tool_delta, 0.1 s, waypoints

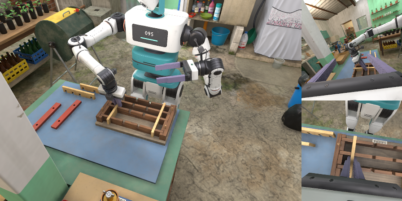R -163 780 799, 10 95 29, 95 0 -32, 11. L 46 529 746, -99 14 -5, -2 19 98, 128. Base. Camera 1701, 1 68 73, 100 -2 0

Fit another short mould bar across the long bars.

R500500500500500501510 L500500500 B500500500
